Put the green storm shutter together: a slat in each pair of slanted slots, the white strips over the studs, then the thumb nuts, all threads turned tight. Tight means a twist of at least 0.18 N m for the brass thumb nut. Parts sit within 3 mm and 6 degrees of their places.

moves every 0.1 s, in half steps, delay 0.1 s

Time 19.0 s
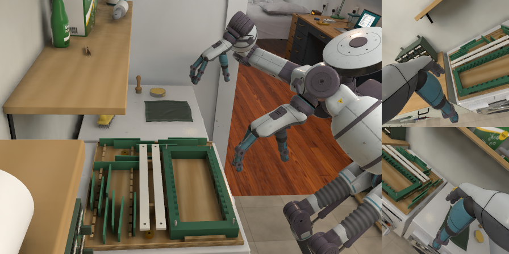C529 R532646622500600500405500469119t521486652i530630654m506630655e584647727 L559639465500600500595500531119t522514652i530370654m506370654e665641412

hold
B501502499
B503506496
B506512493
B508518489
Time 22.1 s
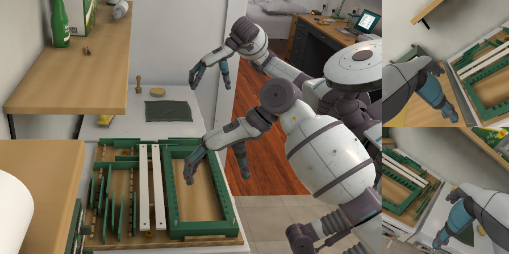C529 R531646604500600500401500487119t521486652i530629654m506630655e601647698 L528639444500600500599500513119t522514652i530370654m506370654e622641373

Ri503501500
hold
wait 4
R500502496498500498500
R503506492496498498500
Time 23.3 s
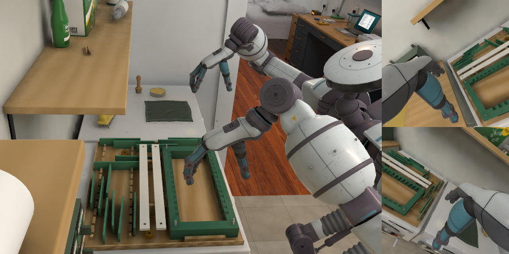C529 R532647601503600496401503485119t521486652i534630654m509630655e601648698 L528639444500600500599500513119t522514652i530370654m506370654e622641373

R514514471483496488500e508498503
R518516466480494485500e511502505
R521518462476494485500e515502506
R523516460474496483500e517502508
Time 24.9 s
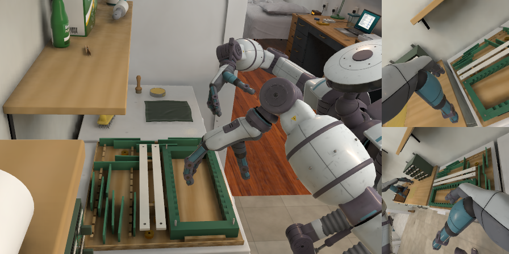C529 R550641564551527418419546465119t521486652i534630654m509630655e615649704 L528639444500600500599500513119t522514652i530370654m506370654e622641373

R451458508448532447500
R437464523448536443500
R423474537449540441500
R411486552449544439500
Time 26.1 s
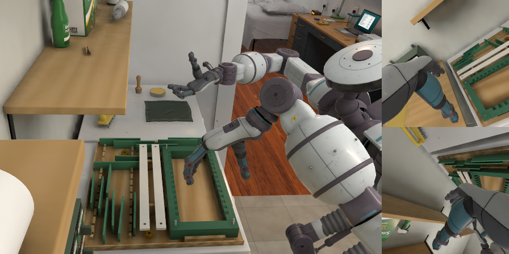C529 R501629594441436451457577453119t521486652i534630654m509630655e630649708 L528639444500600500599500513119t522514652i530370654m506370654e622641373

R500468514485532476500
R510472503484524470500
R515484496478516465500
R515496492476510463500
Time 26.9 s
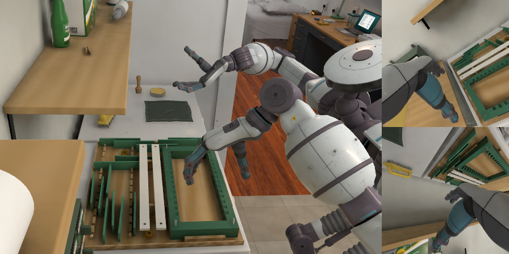C529 R503627597407467486481578440119t521486652i534630654m509630655e623648706 L528639444500600500599500513119t522514652i530370654m506370654e622641373

R528526485473502454500
R527528493472504450500
R526534505468510446500
R524540517463520441500
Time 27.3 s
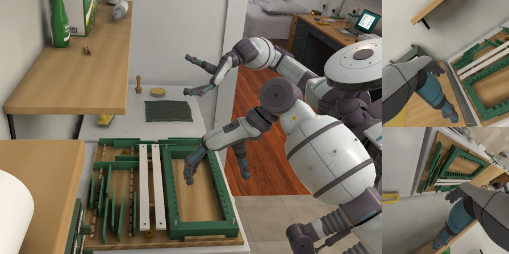C529 R509633595400498492505566425119t521486652i534630654m509630655e621647705 L528639444500600500599500513119t522514652i530370654m506370654e622641373

R522546531462528435500
R519546539464532435500
R517542542465534439500
R515536542469536444500
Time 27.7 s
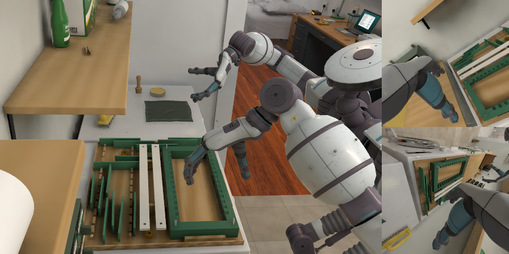C529 R515645601410543504514538408119t521486652i534630654m509630655e621646705 L528639444500600500599500513119t522514652i530370654m506370654e622641373

R517530538472536448500
R518526534476534453500
R518522532477532455500
R518518530479532457500
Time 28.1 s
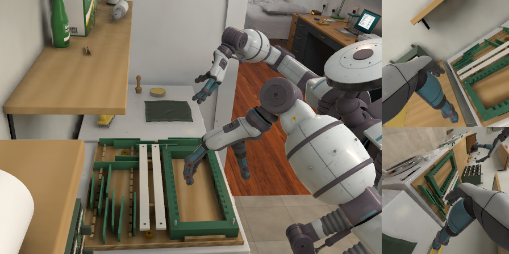C529 R520653609436576511499514401119t521486652i534630654m509630655e623646706 L528639444500600500599500513119t522514652i530370654m506370654e622641373

R517514526481530461500
R517512524482528466500
R517510522486524468500
R516506520487522470500
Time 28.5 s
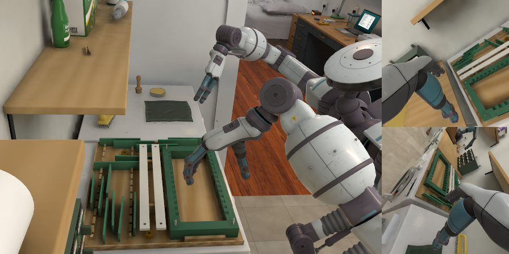C529 R525657615464593510479502402119t521486652i534630654m509630655e624646706 L528639444500600500599500513119t522514652i530370654m506370654e622641373

R514504516489520473500
R512502514489518474500
R511502511491516479500
R509502509492514483500
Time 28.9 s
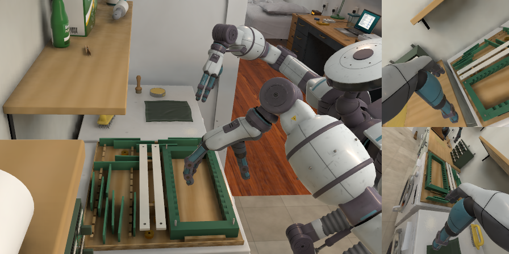C529 R529659619485599505464499407119t521486652i534630654m509630655e625646706 L528639444500600500599500513119t522514652i530370654m506370654e622641373

R509500507494512485500
R507500507495510487500
R503500504497506492500
R502500502499504494500
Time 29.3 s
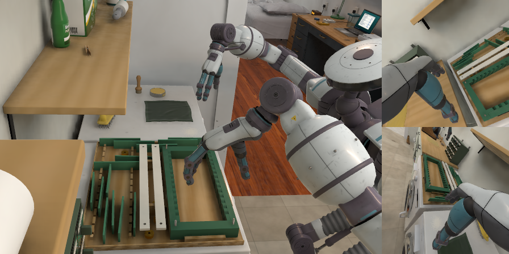C529 R532659621497600500455499411119t521486652i534630654m509630655e626646707 L528639444500600500599500513119t522514652i530370654m506370654e622641373

hold
hold
L493504507500504500500t500499500i500501500m500501500
L486508516500508500500t500496501i500504501m500505500
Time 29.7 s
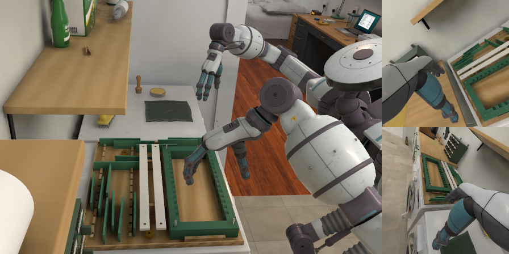C529 R532659621500600500453500412119t521486652i534630654m509630655e626646707 L528639444500600500599500513119t522514652i530370654m506370654e622641373

L477514525502512502500t500492501i500508501m500508500
L470516533502518502500t500490501i500510501m500511500
L465520540502522502500t500489500i500511500m500511500
L460524546502524502500t500489500i500510500m500511500
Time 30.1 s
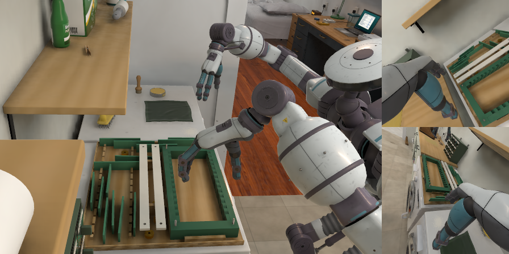C529 R532659621500600500454500411119t521486652i534630654m509630655e626646707 L523641450499600501600501503107t522506653i530379655m506378654e618643375

L456524545502524502500t500489500i500510500m500511500
L456524547502524502500t500489500i500510500m500511500
L458524547503524504500t500489500i500511500m500511500e468510518
L458526547503524504500t500489500i500510500m500511500
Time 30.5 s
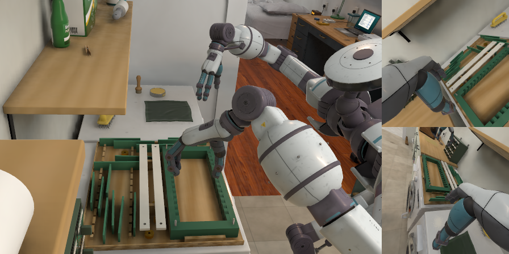C529 R532659621500600500454500411119t521486652i534630654m509630655e626646707 L514646460498600502599502485080t522493653i530392655m506392654e610646379

R502500500 L458524547503526504500t500489500i500511500m500511500
L456524547504526502500t500490500i500511500m500511500
L456524547504524502500t500491500i500511500m500511500
L458524549502524504500t500491500i500511500m500512500
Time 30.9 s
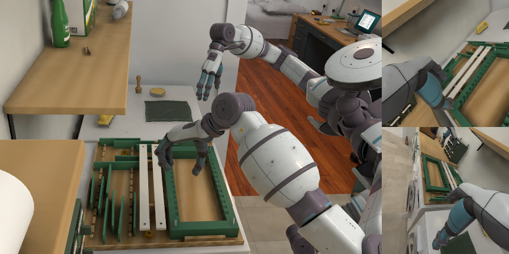C529 R532659621500600500454500411119t521486652i534630654m509630655e626646707 L505651470497600505594505466054t522480653i530405655m506405654e602650384

L458524547502524504500t500491500i500511500m500512500
L458524547503524504500t500491500i500511500m500512500e462514528
L458524547504526502500t500490500i500507500m500505500
L456524547502526502500t500497500i500502500m500501500
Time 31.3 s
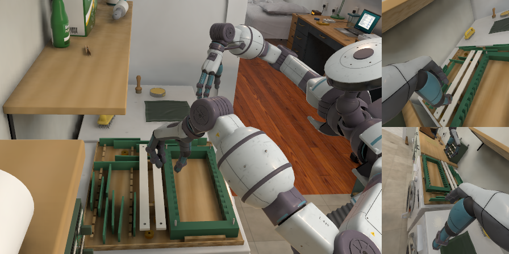C529 R532659621500600500453500411119t521486652i534630654m509630655e626646707 L495657481496600507586507450029t522469653i530419655m506420655e593654390

L456524547502524504500t500495498i500506498m500503499
L458524547502524504500t499500500i500502500m500502500
L458524547504524502500t500497500
L456524547504524502500
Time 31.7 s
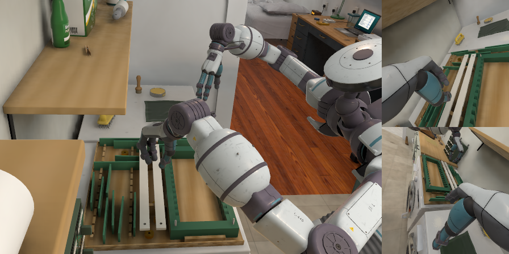C529 R532659621500600500454500411119t521486652i534630654m509630655e626646707 L486662491495600509575509434018t522463652i530425654m506424654e583658399

L456524547502526504500i500502500m500501500
L458524547502526504500t501492498i500506498m500503499e460510548
L458524549502524502500t500499500i500499500m499500500
L458524549502524502500i500498500m500499500
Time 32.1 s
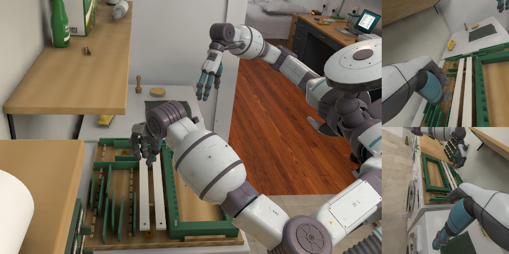C529 R532659621500600500454500411119t521486652i534630654m509630655e626646707 L476667502496599511560512421015t522460653i530426655m506425654e574661409

L456526547502524504500
L456524547502524504500
L458524547504524502500
L458524547502524502500
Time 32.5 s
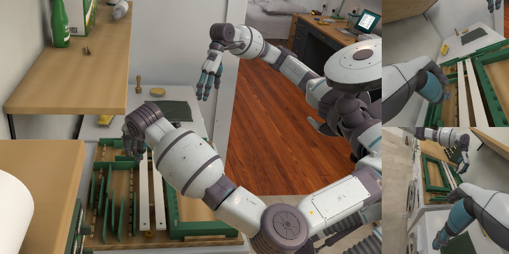C529 R532659621500600500454500411119t521486652i534630654m509630655e626646707 L467672512496599514544514411016t522460653i530424655m506424654e564664423

L456524547502524504500
L456522549502524504500
L458524547502524504500e464486582
L462524544502524504500e468482581
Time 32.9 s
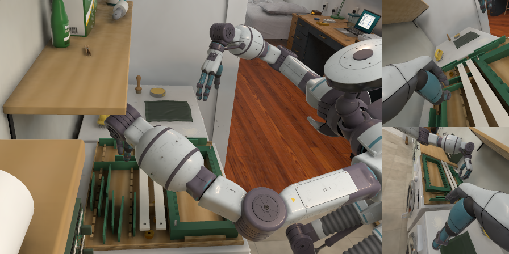C529 R532659621500600500454500411119t521486652i534630654m509630655e626646707 L457677523497599516527517405016t522460653i530424655m506424654e556664440

L470528533500518502500
L479534522500510502500
L489532511500504502500
L496526503
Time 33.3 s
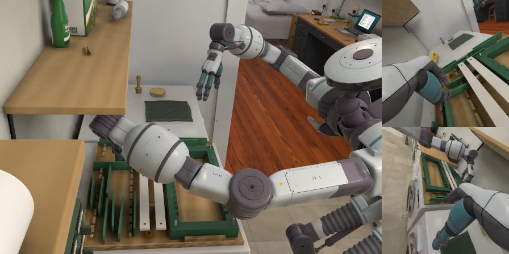C529 R532659621500600500454500411119t521486652i534630654m509630655e626646707 L451684531498598518513518402016t522460653i530424655m506424654e551662455

L500516500
L500506500
hold
hold
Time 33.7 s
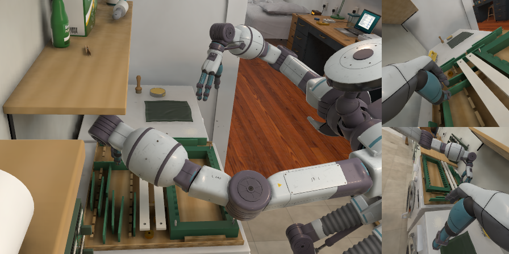C529 R532659621500600500454500411119t521486652i534630654m509630655e626646707 L450688531498598517512518402016t522460653i530424655m506424654e551664455

hold
hold
Le501484490
Le500466484
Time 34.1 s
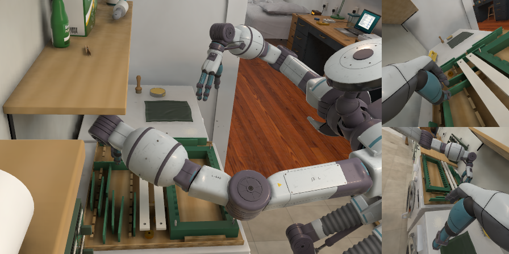C529 R532659621500600500454500411119t521486652i534630654m509630655e626646707 L450687531498598517512518402016t522460653i530424655m506424654e551664455

Le500460482
Le502460482
Le499464488
Le501464490
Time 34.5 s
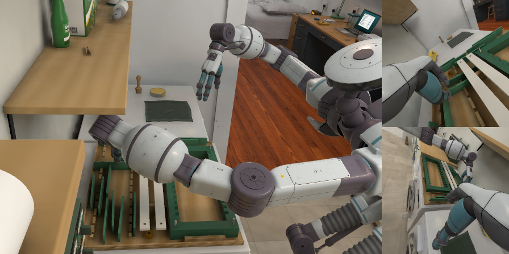C529 R532659621500600500454500411119t521486652i534630654m509630655e626646707 L450687531498599517512517402016t522460653i530424655m506424654e551656452

Le501462492
Le501460494
Le500460496
Le500470498
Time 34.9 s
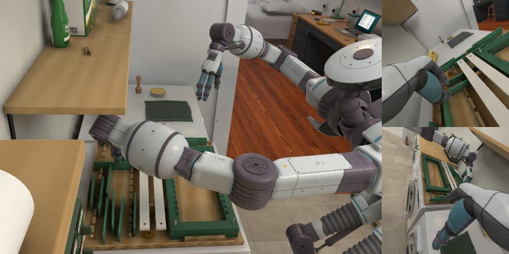C529 R532659621500600500454500411119t521486652i534630654m509630655e626646707 L450687531498598517512517402016t522460653i530424655m506424654e551648450

hold
hold
hold
hold
L500508500500502500500
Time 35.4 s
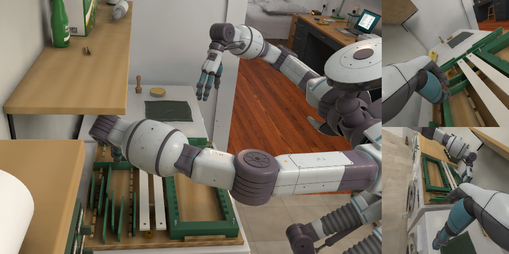C529 R532659621500600500454500411119t521486652i534630654m509630655e626646707 L450687531498598517512517402016t522460653i530424655m506424654e552644450

L498516498
L496528498
L498532498
L500522500
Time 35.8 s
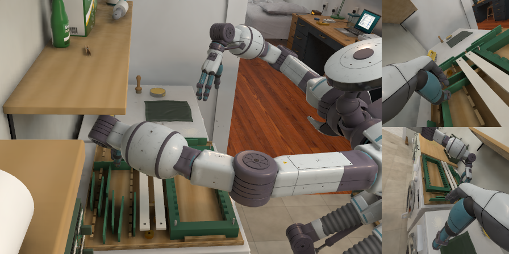C529 R532659621500600500454500411119t521486652i534630654m509630655e626646707 L450691531498598517512518402016t522460653i530424655m506424654e551646450

hold
hold
hold
Lt500499500i500502500m500502500
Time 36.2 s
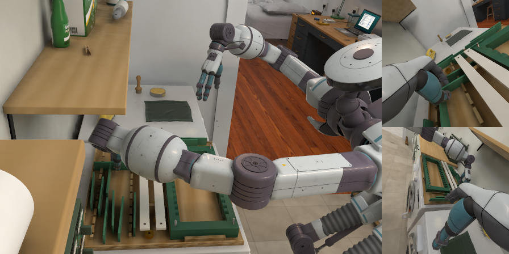C529 R532659621500600500454500411119t521486652i534630654m509630655e626646707 L450693531498598517512518402016t522460653i530424655m506424654e551648450

Lt500496500i500505500m500505500
hold
Lt499496500i500505500m500505500
Lt499497500i500501500m500501500
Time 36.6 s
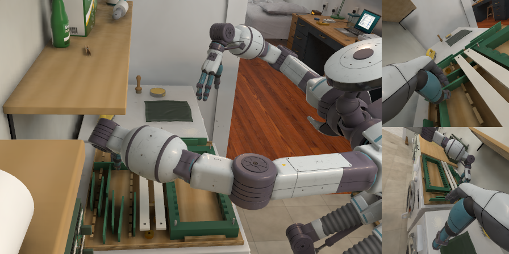C529 R532659621500600500454500411119t521486652i534630654m509630655e626646707 L450693531498598517512517402010t522458653i530427655m506427655e551648450

Lt500497501
Lt500496500
Lt500496500
Lt500494500
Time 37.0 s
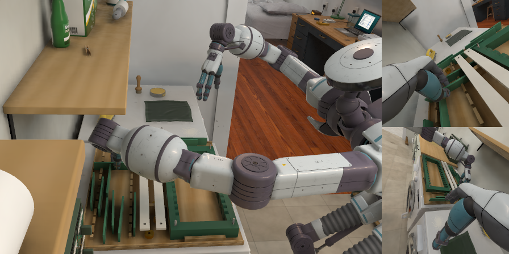C529 R532659621500600500454500411119t521486652i534630654m509630655e626646707 L450693531498598517512517402006t521454654i530428655m506428655e551648450

Lt500495499i500505499m500503499
Lt501487495i500511496m500506497
Lt502479491i500517494m500509496
Lt503478490i499517493
Lt503478491m501509497
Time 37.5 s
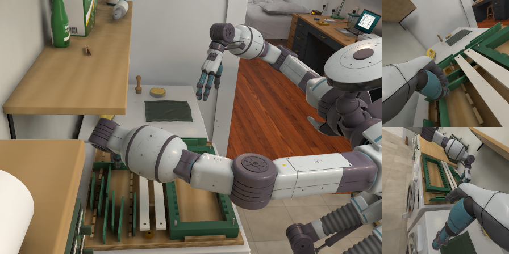C529 R532659621500600500454500411119t521486652i534630654m509630655e626646707 L449693531498598517512517402000t522450653i530430655m506429654e551648450

hold
L496492500
L490484499
L488464499e498476516
L492444497e499464512
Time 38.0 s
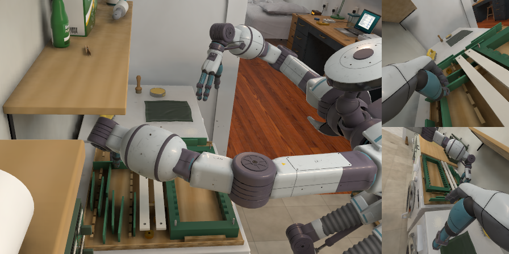C529 R532659621500600500454500411119t521486652i534630654m509630655e626646707 L449692531498598517511518402000t521450653i529430654m506430655e551647452

L510430487496500500500e507452489
L531434474490500499500e517452460
L558456457484500500500e527458425
L579484447480500500500e540460404
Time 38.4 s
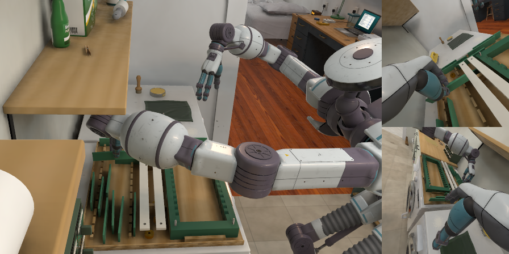C529 R532659621500600500454500411119t521486652i534630654m509630655e626646707 L451679528498599514512514402000t522451653i529430654m506430655e552638449

L588496442480500498500e546458405
L589496444480500498500
L589498446480500496500
Re498500500 L589496446480502496500e549464431
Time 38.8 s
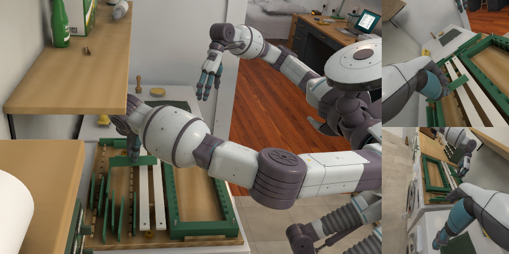C529 R532659621500600500454500411119t521486652i534630654m509630655e626646707 L469677515498600498512499401000t522451653i529430654m506430655e562629429

L587498444480502496500e550464438
L588496442480500496500e551462442
L589496444478500495500
L589494444478502497500
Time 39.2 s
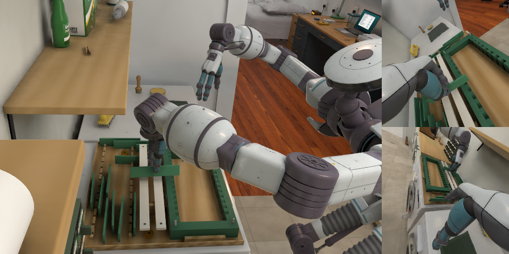C529 R532659621500600500454500411119t521486652i534630654m509630655e626646707 L488676502500599484512484402000t522451653i529430654m506430655e573621414

L589500444478502497500e552474452
L587500444480500496500e554470456
L587498446480500496500
L585500448478500495500
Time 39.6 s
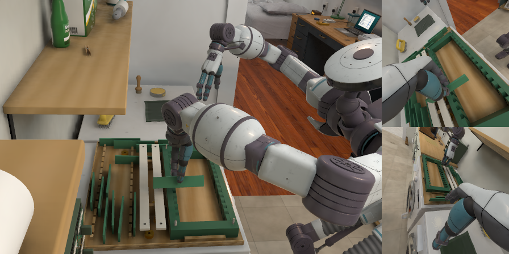C529 R532659621500600500454500411119t521486652i534630654m509630655e626646707 L507676489500595468511469406000t522451653i529430654m506430655e586615403

L568512456480500496500
L547528465482500496500e520494486
L525540477486500496500e507500495
L509540489490500499500e496502503
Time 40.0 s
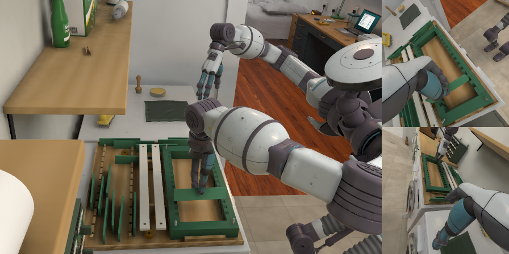C529 R532659621500600500453500411119t521486652i534630654m509630655e626646707 L522678479502589455511455411000t522451653i529430654m506430655e594613396

L501524494494500499500
hold
L502500500
Lt502477491m500508496
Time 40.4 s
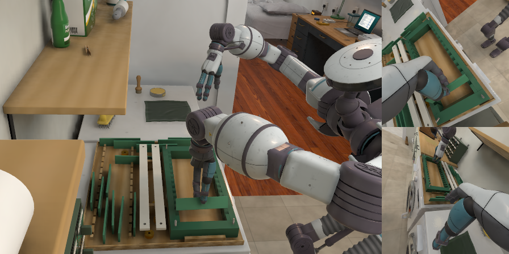C529 R532659621500600500454500411119t521486652i534630654m509630655e626646707 L524683477503587451510451413000t522451653i529430654m506430655e594613396

hold
hold
L500502500498504502500
L500504502493506505500
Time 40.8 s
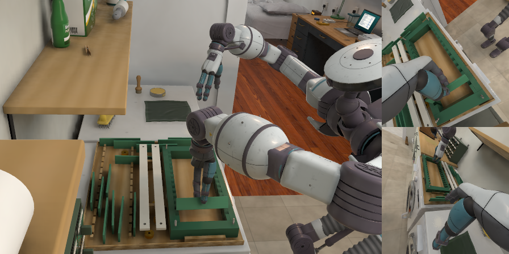C529 R532659621500600500454500411119t521486652i534630654m509630655e626646707 L524683477503587451510451413000t521451653i529430654m506430654e594613396

L500504502493506507500
L502504502495506505500
L502508496
L501510494
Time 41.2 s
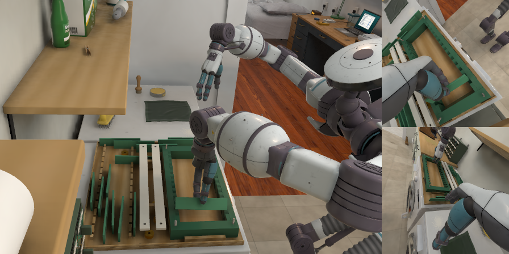C529 R532659621500600500454500411119t521486652i534630654m509630655e626646707 L524684477497585447508448415000t521451653i529430654m506430654e593613397

L503508494
L504506497
L503508494500498498500
L499512490501496494500
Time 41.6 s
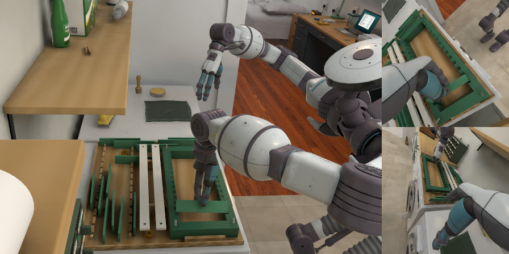C529 R532659621500600500454500411119t521486652i534630654m509630655e626646707 L524686476496585447508448415000t521451653i529430654m506430655e594614396

L497516488
L498518486500498496500
L500518486
L501518488
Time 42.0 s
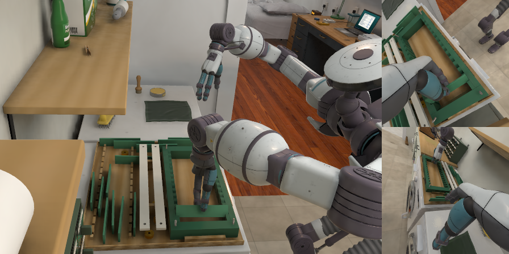C529 R532659621500600500454500411119t521486652i534630654m509630655e626646707 L524689474500585447508448415000t521451653i529430654m506430654e594616395

L501518488e507500495
L501518488e504502497
hold
L500504498
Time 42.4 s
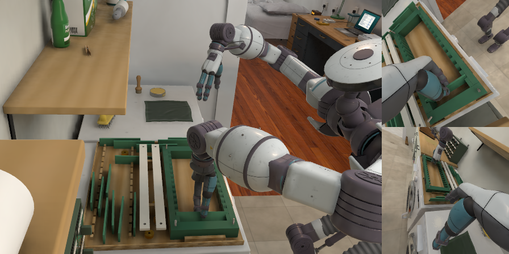C529 R532659621500600500454500411119t521486652i534630654m509630655e626646707 L525693471501585447508448415000t521451653i529430654m506430654e595617394

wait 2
Lt501483493i500511496m500506497
Lt500494498i500504499m500502499
Lt500501500i500499500m500499500
hold
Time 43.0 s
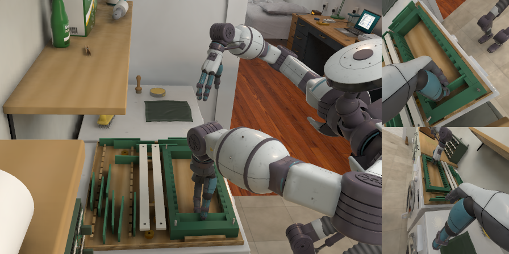C529 R532659621500600500454500411119t521486652i534630654m509630655e626646707 L525693470501585448508448415001t521451653i529430654m506430654e595617393

Li500499500m500499500
Lt500500499i500499500m500499500
Lt500502500i500497500m500497500
Lt500507500i500494500m500495500
Lt500508500
Lt500506500i501498500m500498500
